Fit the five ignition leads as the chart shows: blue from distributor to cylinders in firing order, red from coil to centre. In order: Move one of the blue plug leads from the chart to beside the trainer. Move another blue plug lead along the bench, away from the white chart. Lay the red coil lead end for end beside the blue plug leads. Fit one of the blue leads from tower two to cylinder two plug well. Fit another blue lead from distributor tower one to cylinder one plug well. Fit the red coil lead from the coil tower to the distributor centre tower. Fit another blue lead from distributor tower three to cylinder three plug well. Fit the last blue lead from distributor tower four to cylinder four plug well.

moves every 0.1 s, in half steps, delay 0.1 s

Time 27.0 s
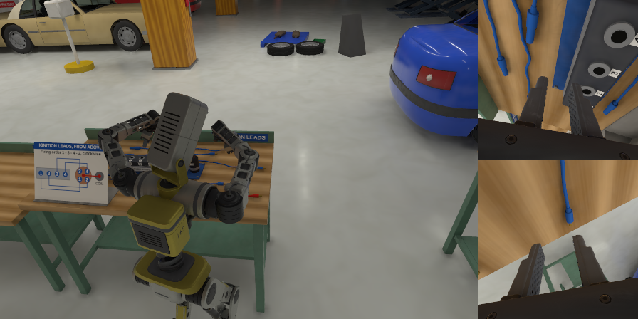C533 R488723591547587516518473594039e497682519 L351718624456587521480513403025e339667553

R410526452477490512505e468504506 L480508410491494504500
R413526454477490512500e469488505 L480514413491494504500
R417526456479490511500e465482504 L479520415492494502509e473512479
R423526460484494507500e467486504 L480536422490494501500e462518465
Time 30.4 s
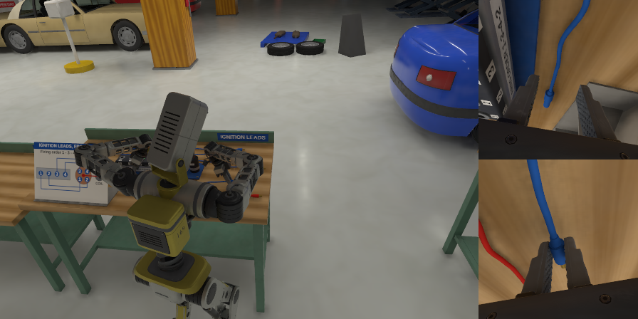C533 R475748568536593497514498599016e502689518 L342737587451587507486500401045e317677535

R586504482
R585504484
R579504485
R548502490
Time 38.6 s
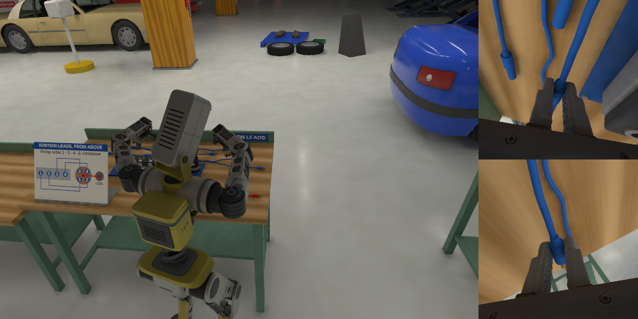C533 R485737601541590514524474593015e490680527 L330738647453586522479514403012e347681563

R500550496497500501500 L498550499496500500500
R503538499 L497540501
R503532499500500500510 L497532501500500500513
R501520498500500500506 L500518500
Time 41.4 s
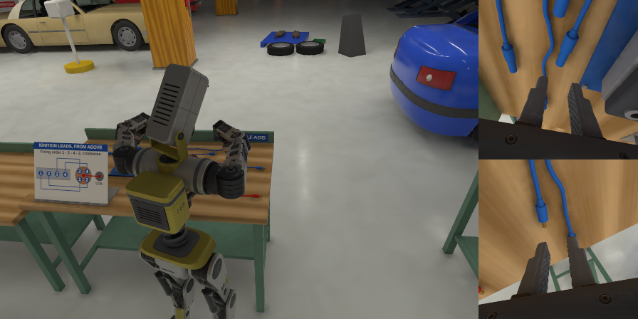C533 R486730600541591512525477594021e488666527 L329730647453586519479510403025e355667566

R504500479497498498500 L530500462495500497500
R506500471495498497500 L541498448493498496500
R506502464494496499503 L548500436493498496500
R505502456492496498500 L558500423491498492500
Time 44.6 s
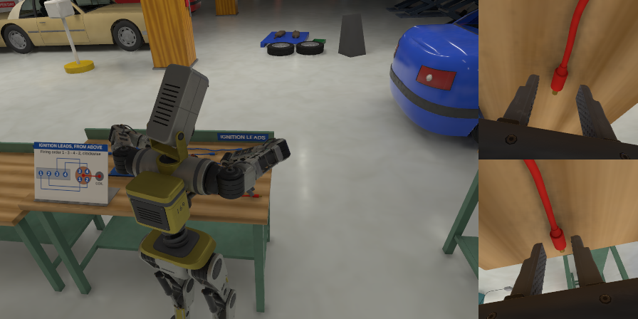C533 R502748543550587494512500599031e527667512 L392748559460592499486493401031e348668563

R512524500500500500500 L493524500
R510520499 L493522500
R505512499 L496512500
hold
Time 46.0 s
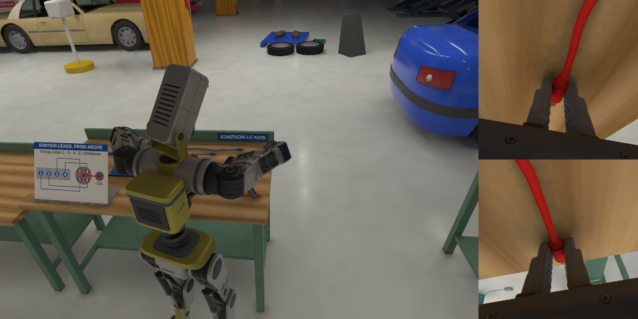C533 R503751543550587494512500599016e528669511 L391751559459591501486495401016e349670563

R475424503510512518500 L525422497499498490500e489462498
R471424506513514524500 L528422496500496488500e489460498
R468424506514516527500 L530422497501496487500e488464497
R466422505514516527500 L531422495500496484500
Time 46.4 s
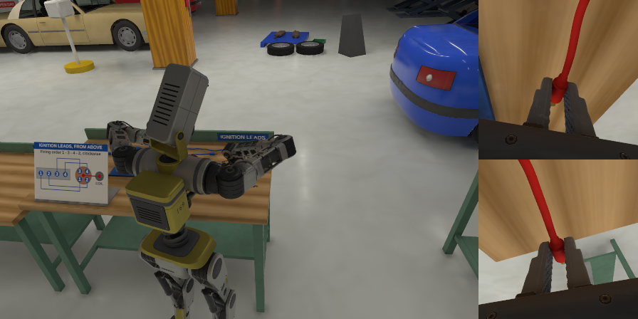C533 R498734544538593497520495598016e533660507 L396734559465594501487496401016e346662563

R468422506516516528500 L530424497499496483500
R473426507516518528500 L533426499500496481500
R477428507514518527500 L537428501501496479500
R482430506514516527500 L539432505500494477500
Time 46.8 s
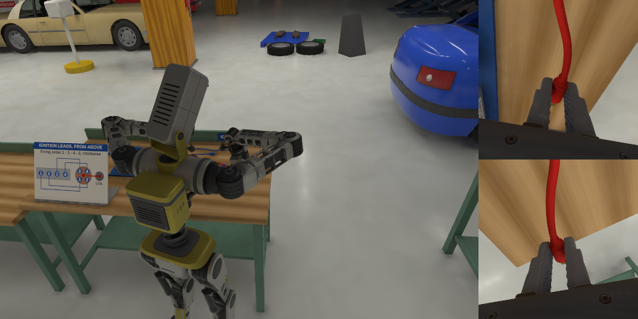C533 R491717545517598505535489593016e539654500 L403717558478598500490498401016e343655561

R487434506517516527500 L540434508501494475500
R491436506515516525500 L543436510501494472500e489476491
R494438506514514527500 L547438512500494469500
R497438505515514525500 L547440515501492468500
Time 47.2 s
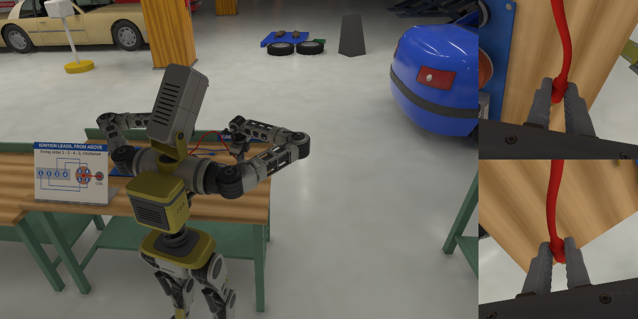C533 R488702547498599516549487586016e544651492 L412702559498600500494500400016e341650560

R499440506515516525500e520490459 L548442517502492466500
R501442505515516525500e519490458 L550442518503492464500
R504442505515516525500 L550442518500492465500
R506440506514516527500 L550440518500492465500
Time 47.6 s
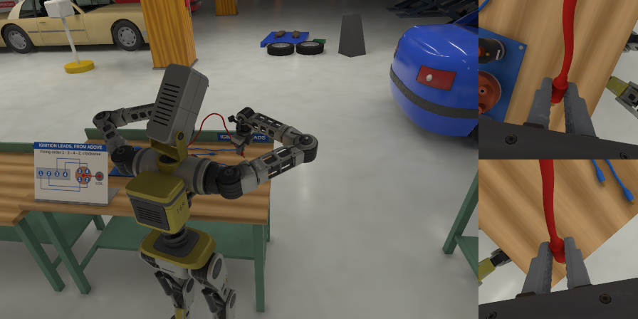C533 R488688548482594528561488578016e549649483 L423688563523597502501502400016e339648558

R505440508514516527500 L550440518502492466500
R505440508515516525500 L548440517503492464500
R506440506515516525500 L548440517501492463500
R504440505515514525500 L548440517500492465500e501492498
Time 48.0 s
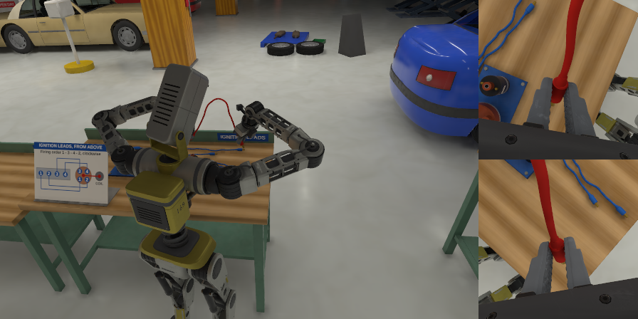C533 R489675549468585542572494569016e552649475 L434675567548588505507502400016e339648557

R504444505514514523500 L546442516501492468500
R502466504510510515500 L527464509501494479500
R501488503 L507490504
hold
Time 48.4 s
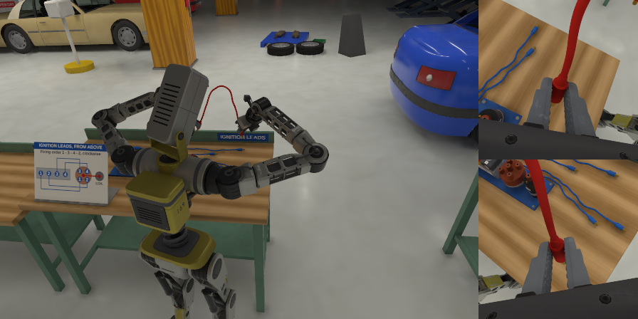C533 R490663550460574553579500561016e554649469 L442664570566575508513500401016e339647557

L500500500
hold
L500500500
hold
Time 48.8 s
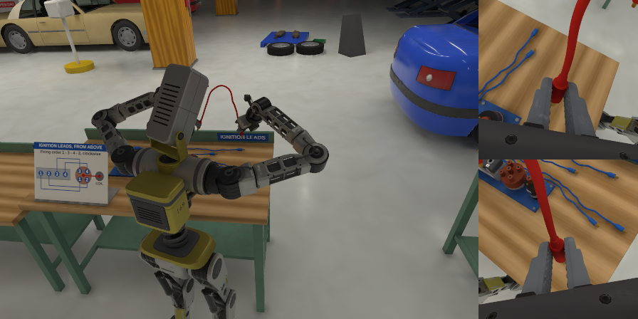C533 R490663551459574553580500561016e554649469 L442663570566575508513500401016e339647557

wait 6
B499500496
B498500490
B497500484
B495500478
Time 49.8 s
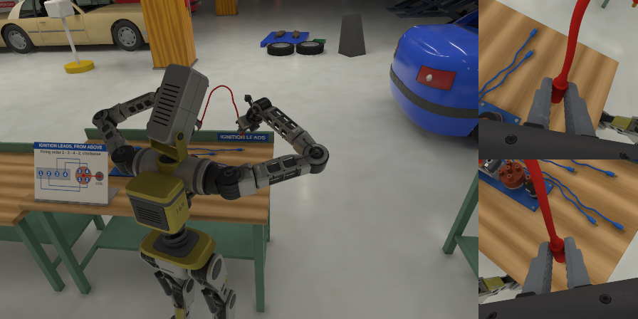C533 R491663549460574554580500560016e554649467 L444664570566575507512500401016e340647558

R501500498 L501500498 B494500472
B493500466
B492500460
L502500501500502500500 B490501455
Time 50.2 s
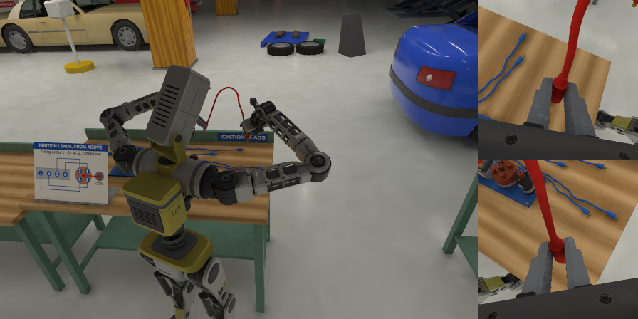C533 R497663541465574557585500553016e553650453 L452664565567575502503500400016e347647563

B489501450
B489501446
R501500498 L501500498 B488500441
B487500437
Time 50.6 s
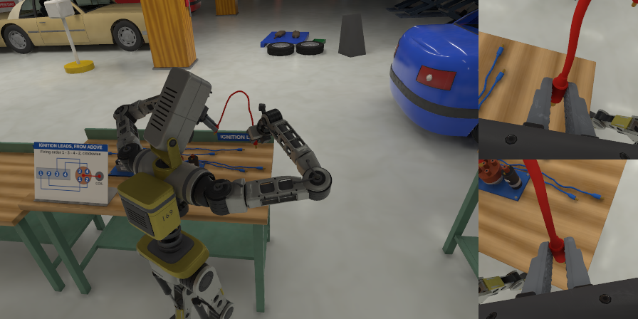C533 R506663525474574562592500539016e547650430 L465663556566575491487500401016e361647570

R501500498 B486501433
B485501429
B485501426
B485501424
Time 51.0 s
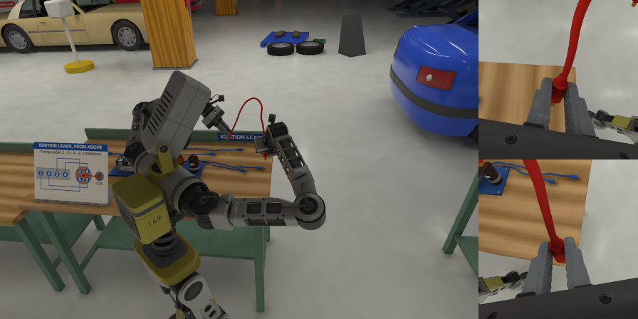C533 R514663502487574566598500519016e535650400 L481664540563575478467499406016e382647575

B484502422
B483502420
B483501418
B483501417
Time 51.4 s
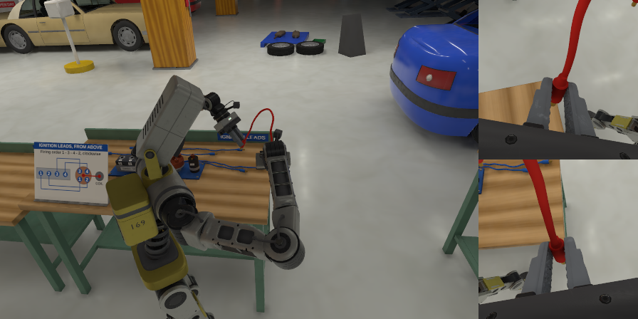C533 R517663473504574567600500495016e513650369 L494664519555575463445499416016e407647576

L501500498 B483501417
B483501417
B483501417
B483501418
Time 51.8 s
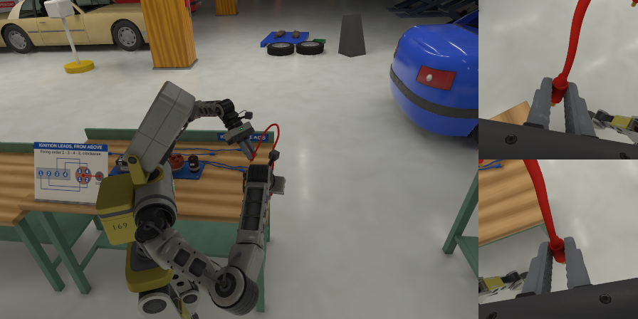C533 R513663442521574564595500469016e482650343 L502664492544575450425499433016e433647570

B483502420
B483502421
B484501423
B485501426
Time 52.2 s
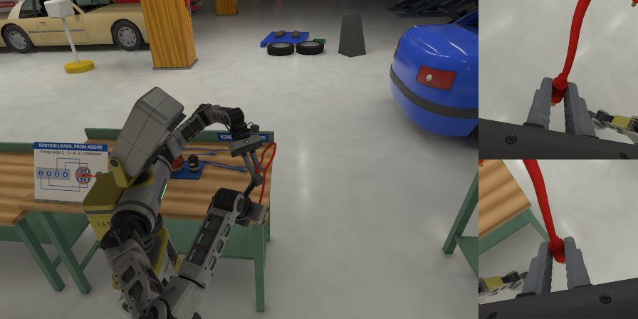C533 R501663415536574557585500447016e446650326 L503664466530575441411499454016e455647559

B486501430
B486501433
B487500437
B488500441
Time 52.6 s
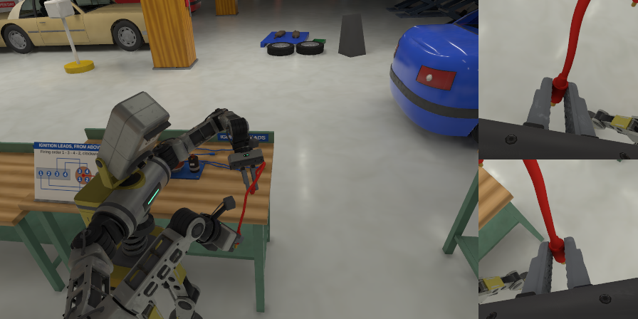C533 R485663393548574547571500429016e413650319 L499664443516575436403499475016e473647544

B489501445
L501500503 B489501450
B490500455
B492500460
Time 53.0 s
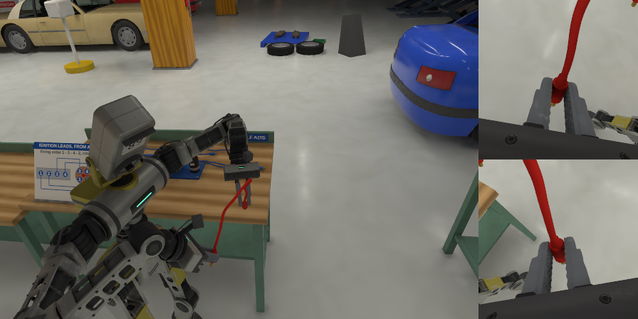C533 R470663380555574539557500418016e386650319 L492664426505575434400499492016e483647530

B493500466
B494500472
R501500503 B496500478
B497500483
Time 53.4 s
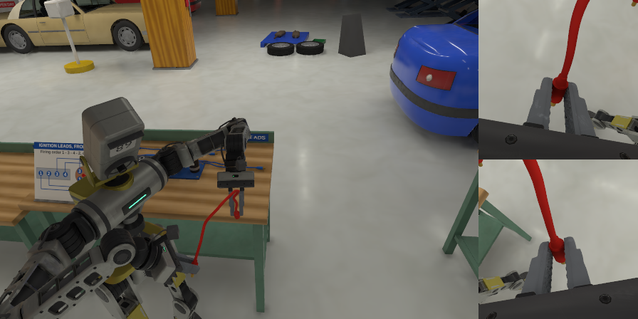C533 R459663372559574532548500412016e369650321 L486664416498575434400500503016e489647521

R503500502 L502500501 B498500489
hold
B501500501
B504500504
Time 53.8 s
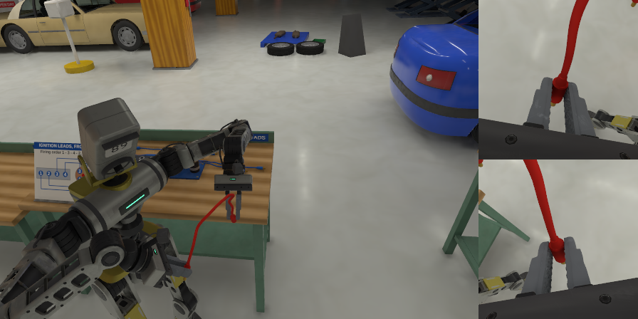C533 R456663370560574530545500411016e364650322 L484663413496575434400500506016e491647517

B508500506
B511500508
B514500510
B517501513
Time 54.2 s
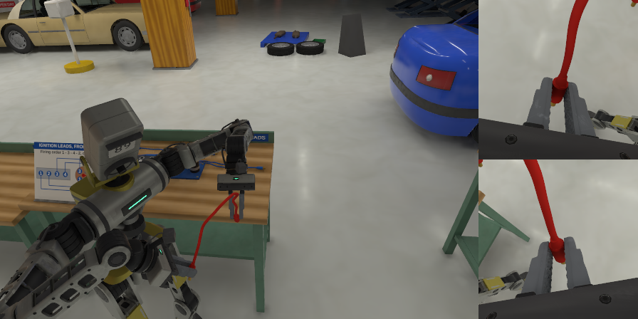C533 R460663370559574531547500412016e369649320 L487663413497575434400500504016e492647518

B521501515
B524500518
B527500520
L500500500 B530501522
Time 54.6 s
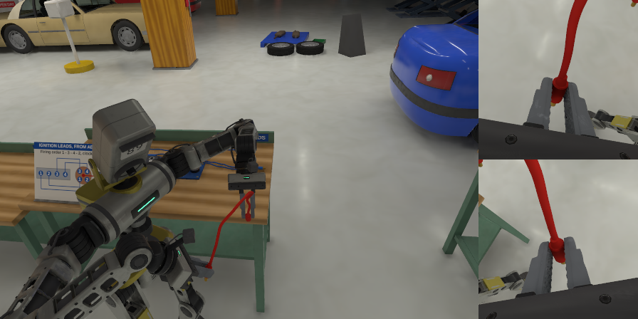C533 R471663369558574534551500414016e382649315 L497663414500575433400500500016e496647518

B533501524
B536501527
B539501529
L500500500500498500500 B541501531
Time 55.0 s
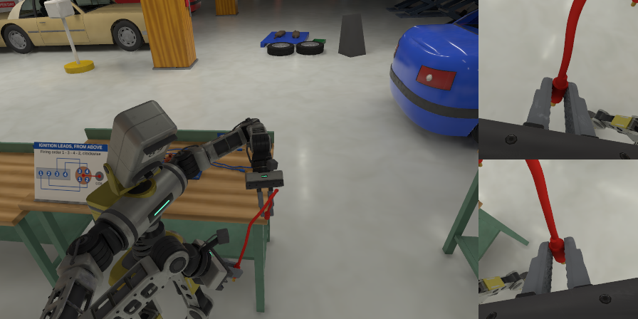C533 R490663369555574538557500418016e405649308 L511663415505575434400500492016e503647519

L502500501 B544501533
R502500501 B547502535
B550502537
B552502539
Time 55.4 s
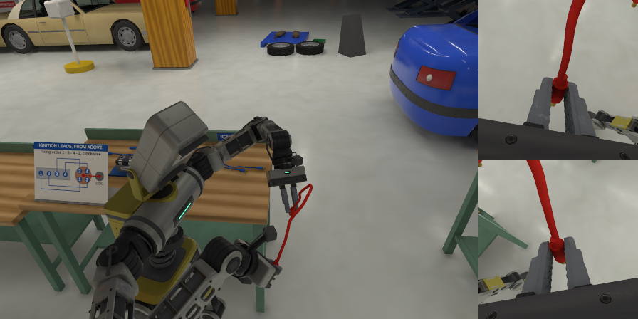C533 R514663370551574544565500424016e436649301 L531663419512575435402500481016e512647521

B554502541
B556502542
B558502543
B560502545
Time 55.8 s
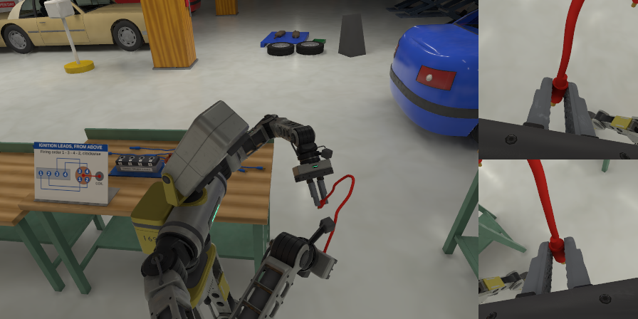C533 R544663375545574550574500433016e476649298 L555663426520575437405500469016e523647525

R500500500500498500500 B562503547
B564503548
R501500503 B566503549
B567503550
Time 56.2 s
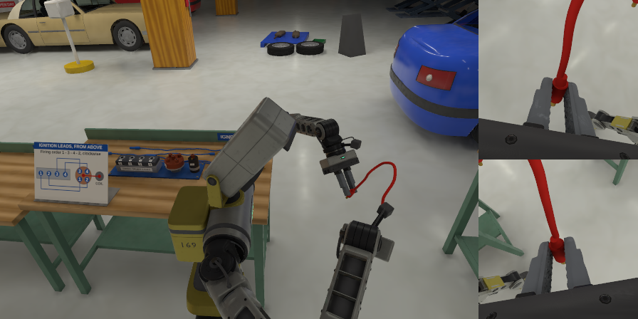C533 R577663386537574556584500445016e521650299 L581663437529575440410500456016e535647531

B569503551
B570503552
B571504553
B572504554
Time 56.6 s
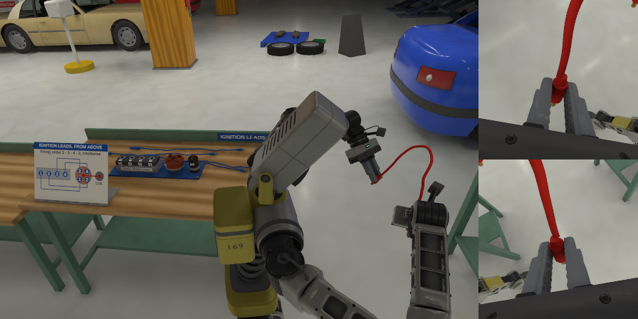C533 R612663403528574561591500459016e570650308 L607663454538575446419500442016e547647540

B572504555
B573504555
B574504555
B574503555
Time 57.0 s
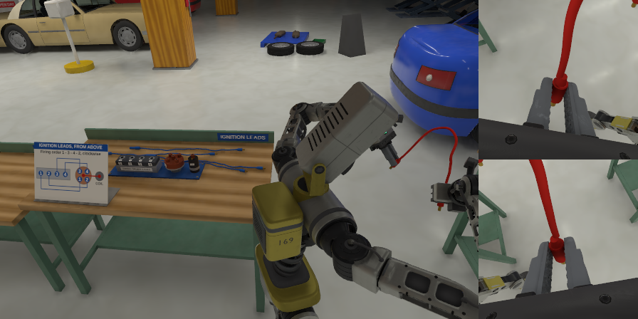C533 R645663428517574565597500475016e620650327 L632663477547575453430500429016e558647551

B574503556
B575504556
B575504556
B574504556
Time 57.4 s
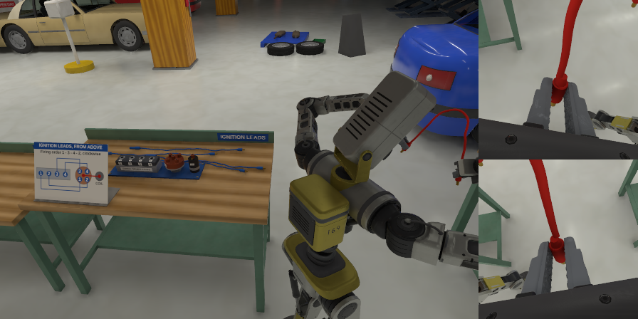C533 R674663458505574567600500492016e667650354 L652663504555575462443500418016e567647564

B574504555
B574504555
B573504555
B572503554
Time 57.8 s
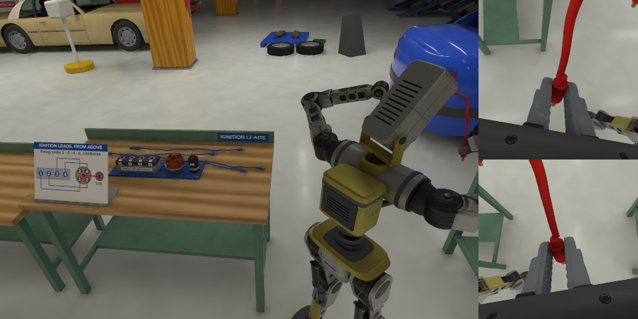C533 R698663492494574567600500509016e708650389 L668663534560575472458500409016e574647579

B571503553
B570503553
B569503552
B568503551
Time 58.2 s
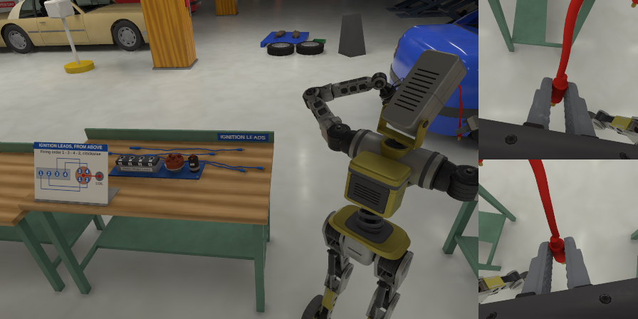C533 R714663529483574565597500526016e742650429 L678663566564575482474500404016e578647594

B566503549
B565503548
B563503547
B561503546
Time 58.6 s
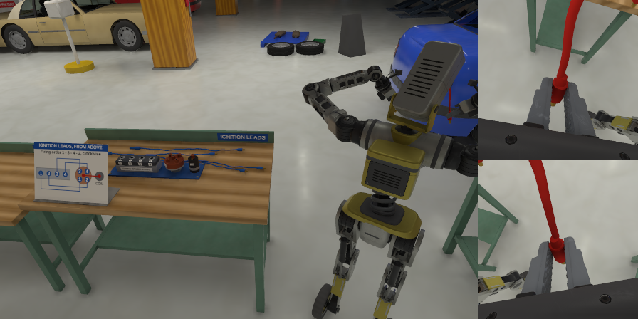C533 R724663565473574561591500541016e767650471 L683663596566575492489500401016e579647608

B559503544
B557502543
B555502541
B553502540
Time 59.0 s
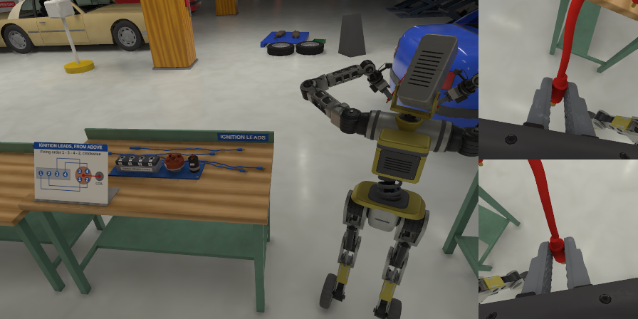C533 R728663599465574557585500553016e783650511 L683663623567575502503500400016e578647621

B551502538
B548501536
B545501534
R501500498 B542501532
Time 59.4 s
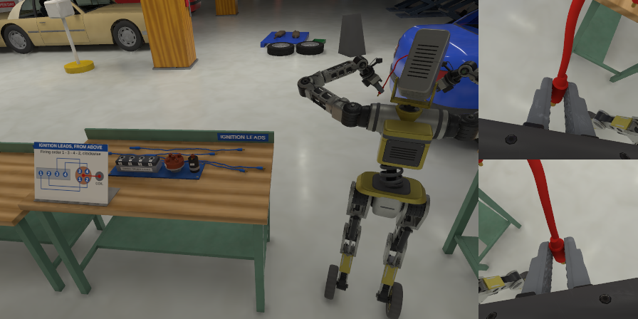C533 R728664628458574552578500563016e793650547 L680663647566575509515499401016e576647632

B540501530
B537501527
B534501525
B532501523
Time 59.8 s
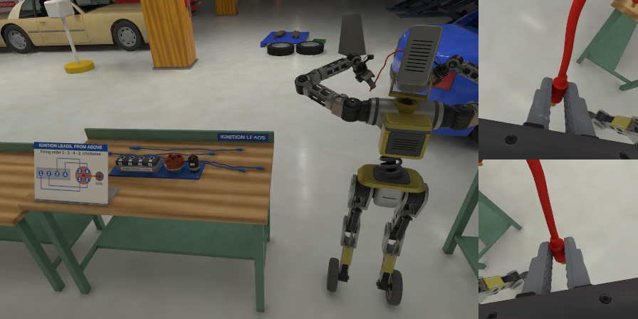C533 R725664650453574548572500570016e798650576 L676663665565575516524499403016e574647640

B529500522
B525500519
L501500498 B522500516
L501500498 B519500514
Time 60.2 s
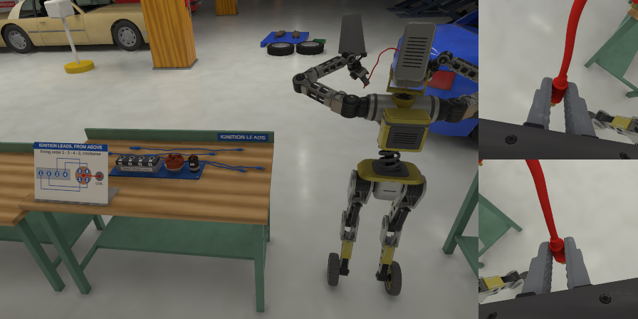C533 R722664666450574545567500574016e799650597 L672664677564575520530499405016e572647646

R501498498500502500500 B515500512
B512501509
B509501507
B506500505
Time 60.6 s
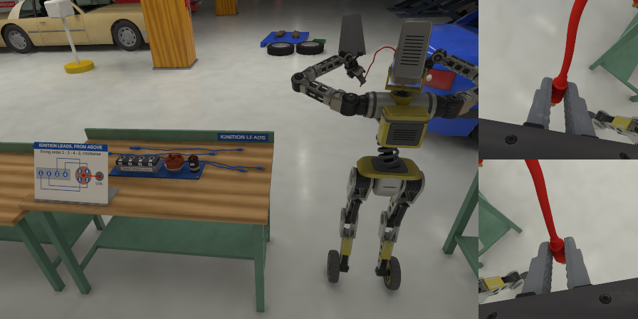C533 R720663675449574543565500576016e800650608 L669664684563575522534499406016e571647649

hold
hold
hold
hold
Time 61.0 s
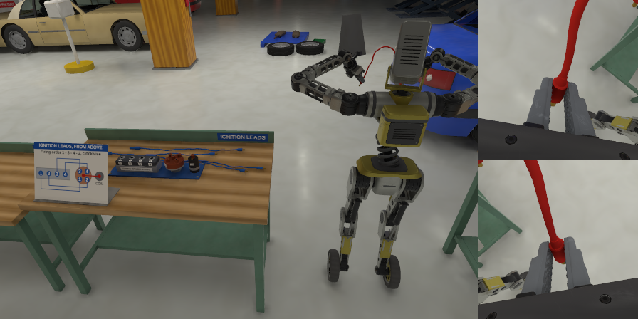C533 R719663676449574543564500577016e800650611 L668664685563575523535500406016e570647650

hold
hold
hold
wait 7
B502500502
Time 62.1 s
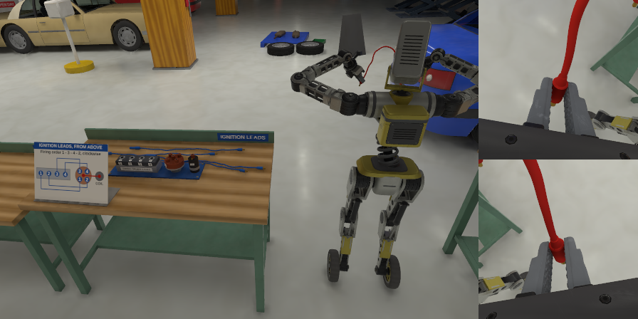C533 R719663676449574543564500577016e800650611 L668664685563575523535500406016e570647650

B506500504
B510500507
B513500510
B516500512
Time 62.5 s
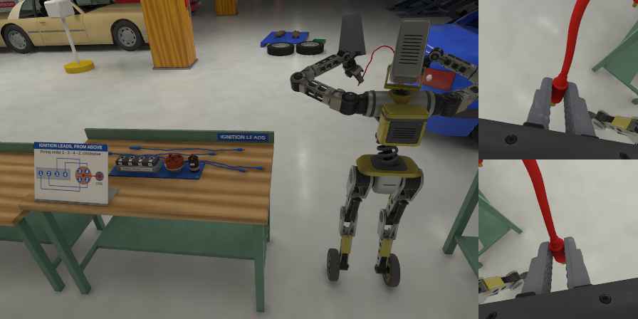C533 R718663680448574542563500578016e800650615 L667664688562575524536500407016e570647651

B519500514
B523501517
B526501520
B529501522
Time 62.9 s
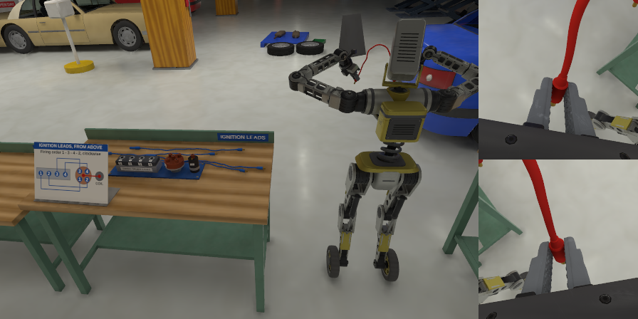C533 R714663691446574540559500581016e799650628 L663663697561575527541500409016e568647654

B532500524
L500500500 B535500526
R499500502 B538501529
B541502531
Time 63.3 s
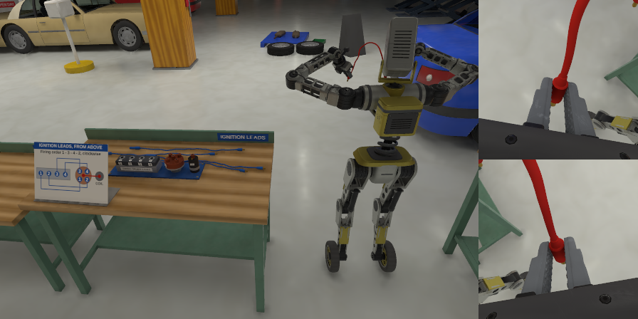C533 R708663708443574535553500585016e797649652 L656663710559575532548500412016e564647660

B544502533
B547501535
B549501537
B552502539
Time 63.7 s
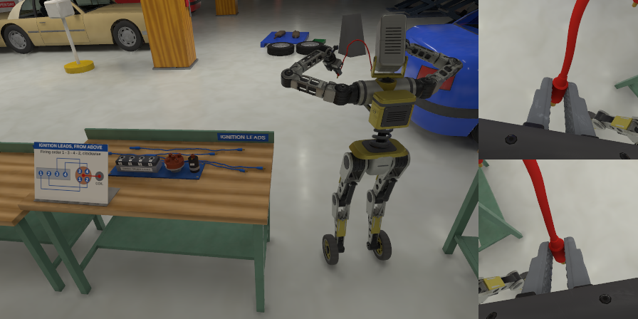C533 R696663731440574529543500590016e791649683 L644663727555575538557500418016e559647667

B554502541
L497500501 B556502542
B558502544
B561503546
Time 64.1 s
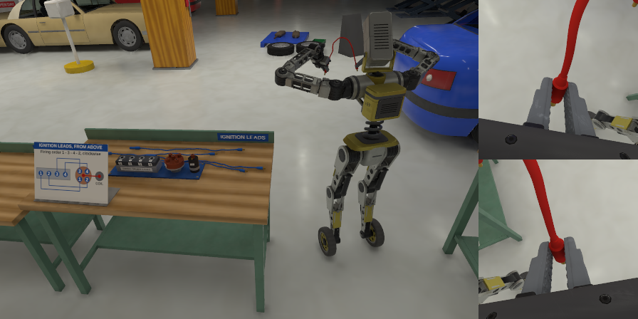C533 R678663757436574521531500595016e779649721 L628663746550575544567500426016e551647676

B563503547
B564503548
B566503549
B568503551
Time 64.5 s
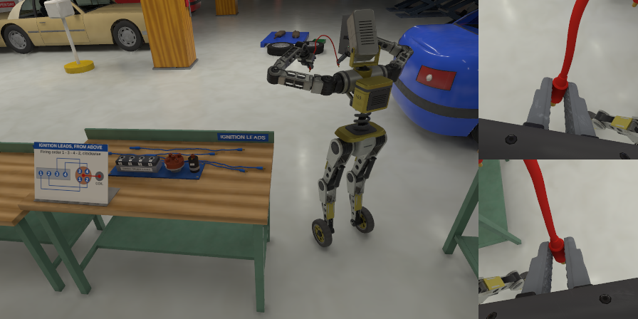C533 R654663783434574511517500599016e760649762 L606663765543575551577500436016e540647684

B569503552
B570503553
R498500499 B571504553
B572504554
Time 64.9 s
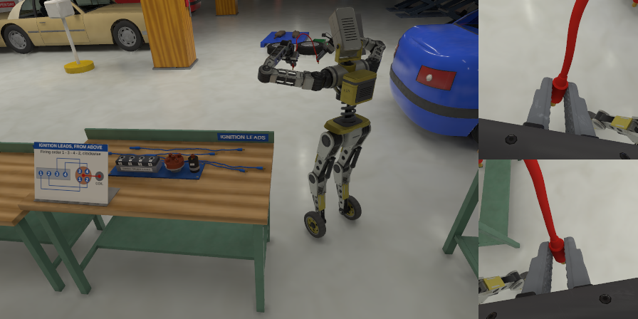C533 R624663808433574500501500600016e732649804 L579663783534575557586500450016e528647692

B573504555
B573504556
B574504556
B574503556
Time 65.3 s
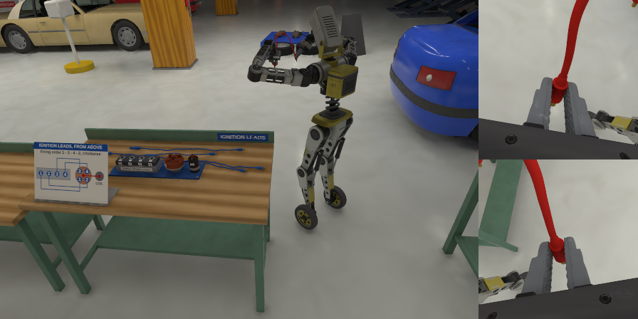C533 R588663828434574489484500599016e695649842 L548663796523575562594500465016e513647697

B575503556
B575504556
B574504556
B574504556
